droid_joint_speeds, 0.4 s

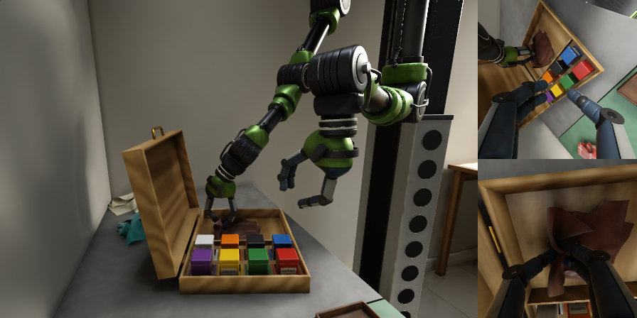R joints -42 33 25 -49 -38 -99, 523 114 38, 0 0 -100, -100 7 0, 0, tips 0 -7 143, 12 7 145, -12 7 145. L joints 38 -9 114 -5 -104 -94, 374 359 222, 33 -47 -82, -47 67 -57, 30, tips 0 24 145, 12 -23 146, -12 -23 147. Torso joints 832. Base. Camera 530 827 399, -8 -97 -22, -100 9 0

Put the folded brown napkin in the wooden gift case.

[0.01, -0.01, 0.04, 0.03, -0.01, -0.04, 1.00, 0.000, -0.005, 0.005, 0.000, 0.003, 0.004, 0.000, 0.004, 0.002, 0.00, 0.00, 0.00, 0.00, 0.00, 0.00, 0.76, 0.000, 0.000, 0.000, 0.000, 0.000, 0.000, 0.000, 0.000, 0.000, 0.000, 0.000, 0.000, 0.000]
